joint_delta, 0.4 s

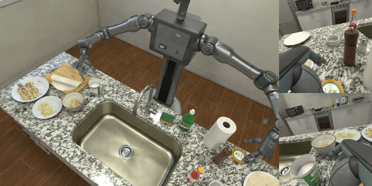R joints 11 58 104 82 -54 37, 618 -416 112, 11 72 -69, 99 -15 0, 64, tips 18 1 148, 18 112 150, 8 52 89, -12 48 79, -25 47 71. L joints -1 81 67 115 -55 -17, 519 762 96, 7 -40 -92, -99 -17 0, 114, tips 18 12 147, 28 -122 149, 8 -124 149, -12 -48 78, -25 -46 71. Torso joints 774. Camera 1261 377 1090, -57 -30 -77, -54 84 7

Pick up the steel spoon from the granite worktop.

R449611544474452463478t500517489i500486495m500500500r500500501l500500500 L501499500498499501500t500500500i500499500m500500500l501500499
